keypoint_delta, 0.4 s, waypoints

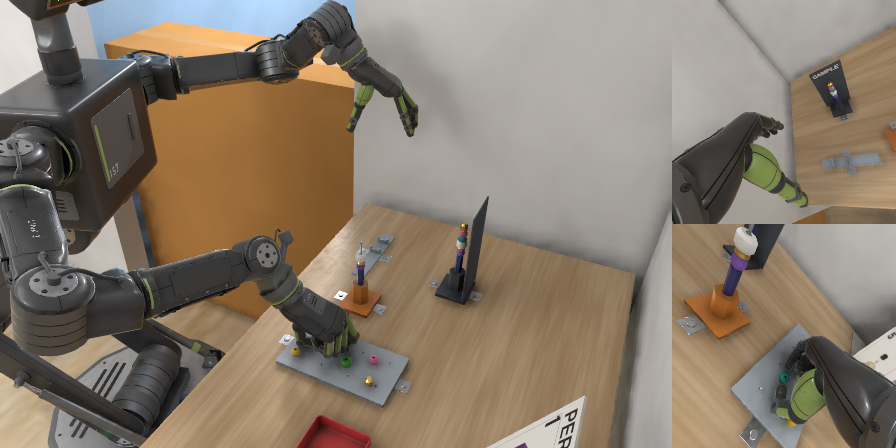R -25 731 700, 1 100 0, 98 -1 -21, 14, tips 17 26 106, 17 68 108, 7 44 74, -10 40 66, -21 39 59. L 84 469 1041, 0 100 0, -99 0 14, 96, tips 15 12 123, 21 -106 124, 4 -106 125, -13 -107 122, -28 -104 102. Base. Camera 1515, -1 56 83, 100 1 0

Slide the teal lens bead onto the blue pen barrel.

R500500500508500498492501501t500505500i500493500m500500500r500500499l501500499 L500500500 B500500500
